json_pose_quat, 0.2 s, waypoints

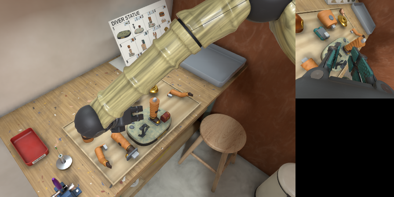R 728 -2 146, 14 -77 -63, -79 -47 40, 32. Base. Camera 373 309 725, 47 -50 -73, -71 -71 3
{"arm": {"position": [0.728, -0.002, 0.146], "rotation": [0.356, 0.821, -0.374, 0.245], "gripper": 0.032}, "base": [0.000, 0.000, 0.000]}

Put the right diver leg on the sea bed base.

{"arm": {"position": [0.770, 0.027, 0.138], "rotation": [0.260, 0.928, -0.255, 0.086], "gripper": 0.029}}
